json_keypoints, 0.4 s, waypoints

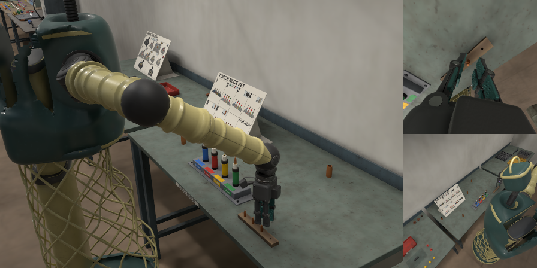R 618 -537 74, -1 -1 -100, -65 -76 1, 25. Base. Camera 253 -1682 957, 13 89 -43, 98 -17 -5
{"arm": {"points": [619.6, -536.6, 194.4, 633.1, -520.2, 74.2, 603.5, -554.5, 74.7]}, "base": [0.0, 0.0, 0.000]}

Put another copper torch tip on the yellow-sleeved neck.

{"arm": {"points": [619.5, -537.3, 179.3, 633.3, -520.8, 59.1, 603.6, -555.1, 59.6]}}
